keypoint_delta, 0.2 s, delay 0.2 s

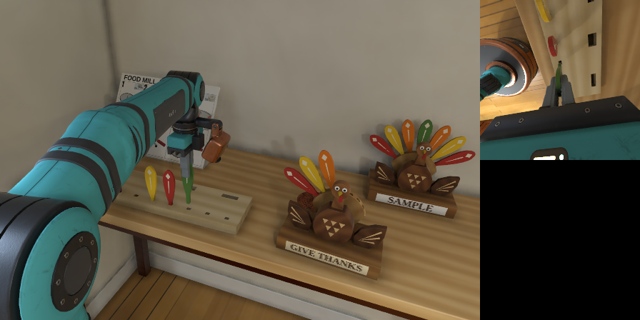R -122 454 765, 0 100 0, 32 0 95, 7. Camera 606, 2 48 88, 100 -4 0

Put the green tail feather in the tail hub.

R500494500502500507497500494
